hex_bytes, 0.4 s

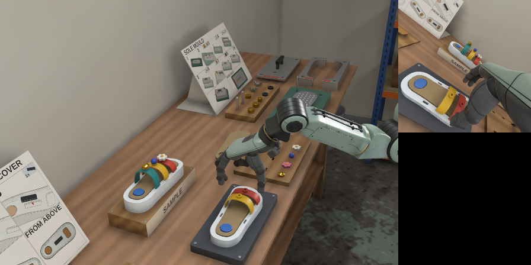R 89 764 1061, -1 100 0, -89 -1 45, 95, tips 20 -2 148, 31 112 150, 8 112 150, -14 50 74. Base. Camera 879, -2 49 87, 100 4 0

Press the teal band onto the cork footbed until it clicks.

37B8817C68008008002C98008008008008008008008008008007F6821800800800
